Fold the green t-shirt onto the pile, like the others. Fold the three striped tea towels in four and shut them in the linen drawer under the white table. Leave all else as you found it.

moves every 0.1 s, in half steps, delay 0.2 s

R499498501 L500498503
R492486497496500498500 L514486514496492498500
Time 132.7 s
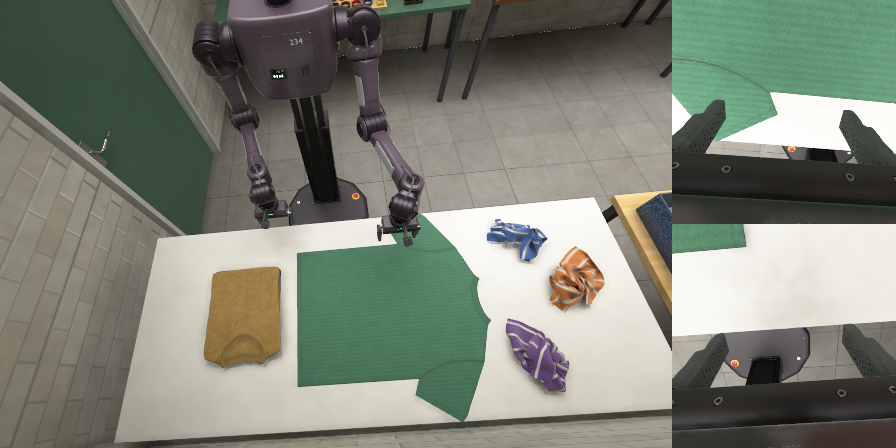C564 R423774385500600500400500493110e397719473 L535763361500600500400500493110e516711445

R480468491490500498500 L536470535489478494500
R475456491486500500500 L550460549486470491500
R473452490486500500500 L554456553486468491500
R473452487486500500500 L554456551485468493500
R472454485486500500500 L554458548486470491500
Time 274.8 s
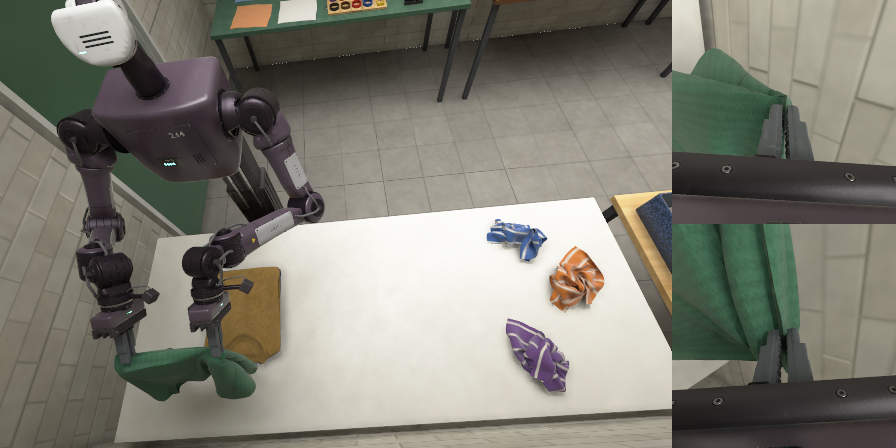C564 R366691256504558418503418442006e307705353 L419691259504558419504418442003e463707365

R497538511504500502500 L497536511503500500500
R498532518504498502500 L498532518504500502500
R498526527506498500500 L498526527506500500500
R498522532 L499522531506500500500
R499522534504500502500 L499522534504500502500
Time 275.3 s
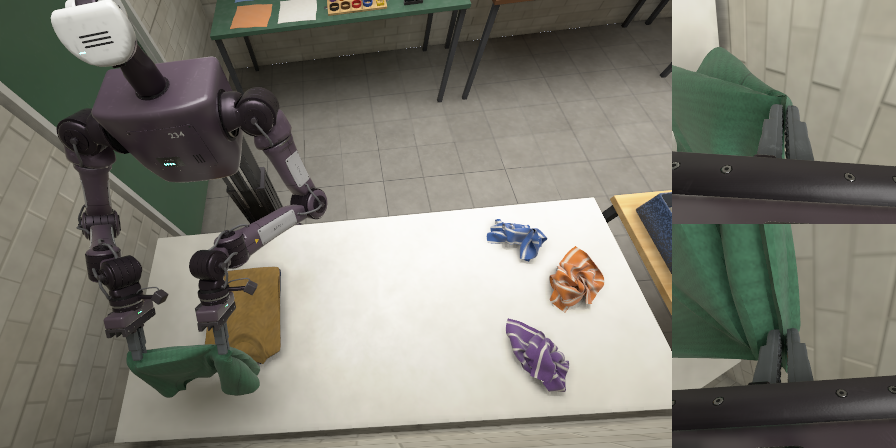C564 R365701259504561421504421439006e302705356 L418701262504561421504421439003e465709369

R498526538507502502500 L499526540506500500500
R498528544507500502500 L499528545506498500500
R498530549507500502500 L498530549507498502500
R498530549507500502500 L498530549508500500500
R498530549507500502500 L498530549508500500500
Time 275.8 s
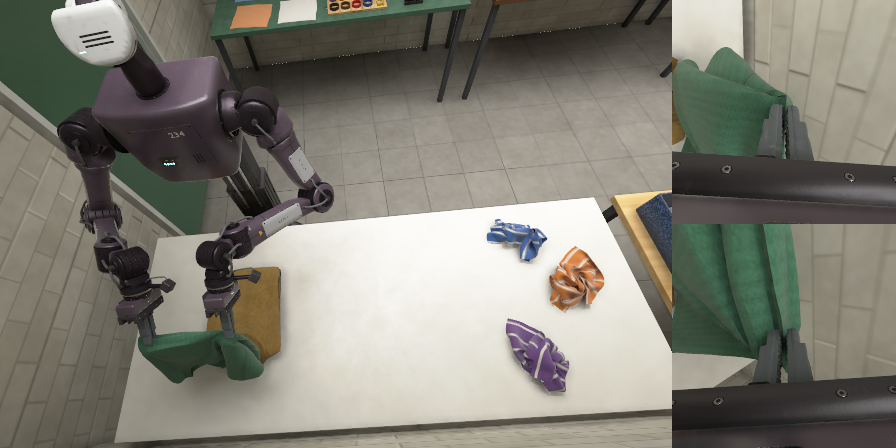C564 R365709269504565424504424435006e300707363 L418709272504565424504424435003e470709375

R496530548508500500500 L496530548508500500500
R496532545508500500500 L496532545508500500500
R499536542508500500500 L498536544508500500500
R498538541510500502500 L499538542510500502500
R499538542510500502500 L498538541510500502500
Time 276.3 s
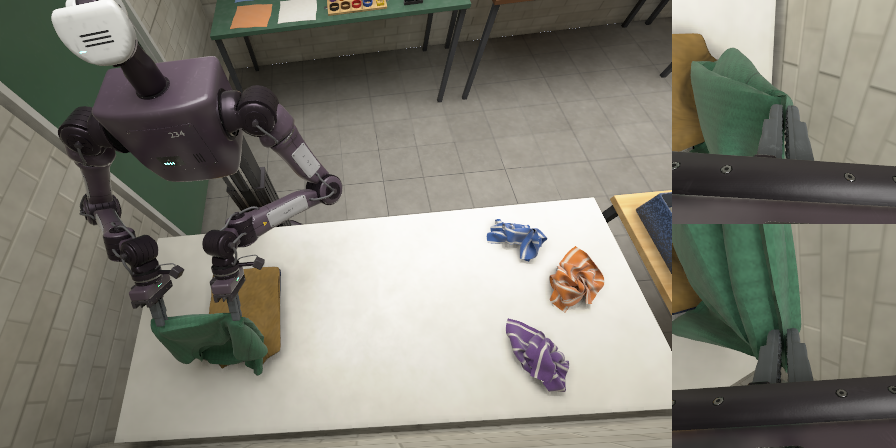C564 R364718282504571429504429429006e295708372 L417718285504571430504429429003e476708381

R498538544508500500500 L496536542508500500500
R496538542508500500500 L498538544508498500500
R498538541510500502500 L499538542508498500500
R499538542510500502500 L498538541508500500500
R499538542508500500500 L496538542510500502500
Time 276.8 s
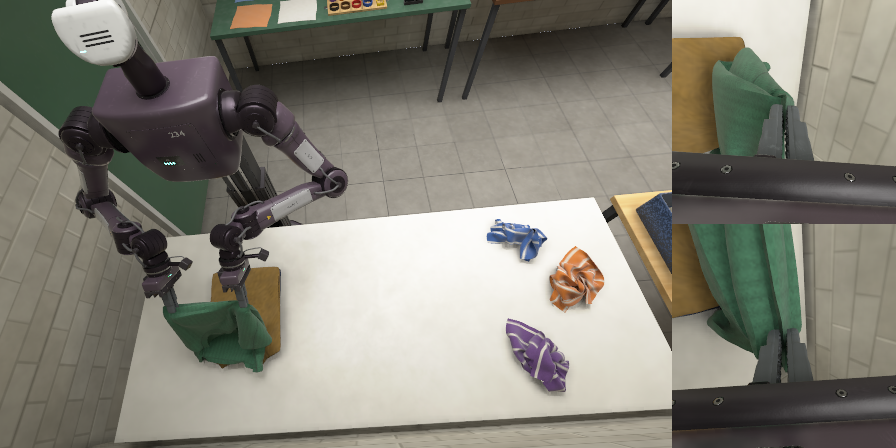C564 R363729293504577436504436423006e290707377 L416729296504577436505436423003e480707387

R499536540507500502500 L498534541510500502500
R498522527 L498520527
R498506510503500500500
hold
hold
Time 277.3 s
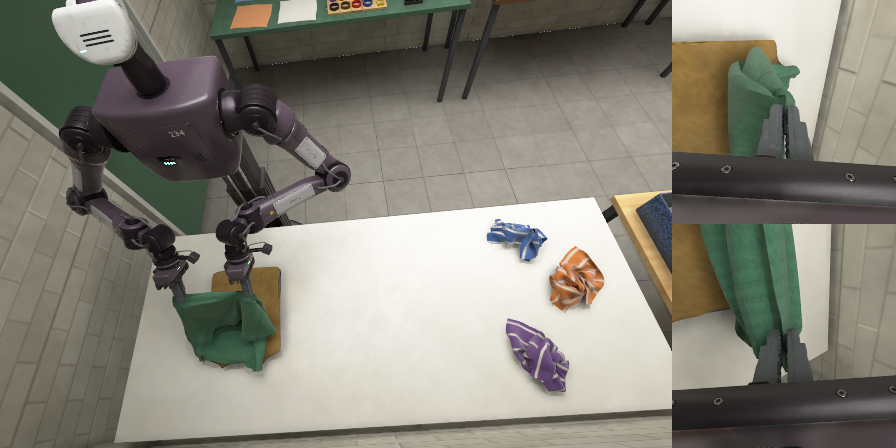C564 R363737302503580441505440420006e284703379 L416738305503581441505441419003e483706392

hold
hold
L498498504
R498498504 L497496506
hold
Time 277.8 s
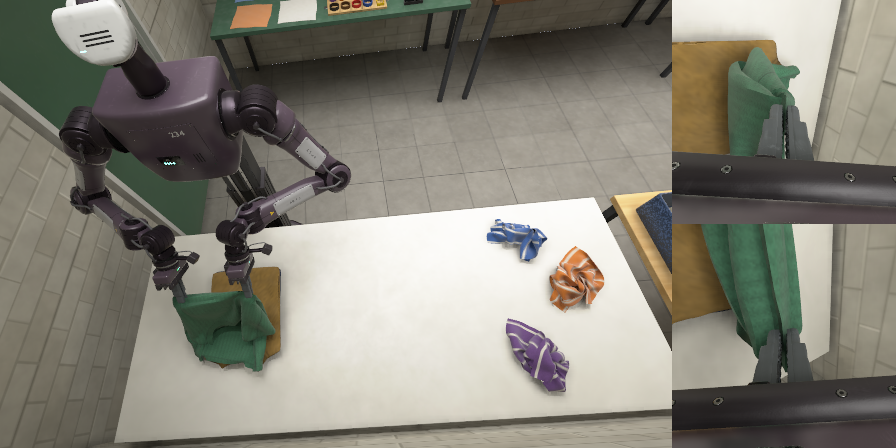C564 R363737302503581441504441419006e285704380 L416738305503581441505441419003e483706392

R500498503
hold
hold
hold
hold
hold
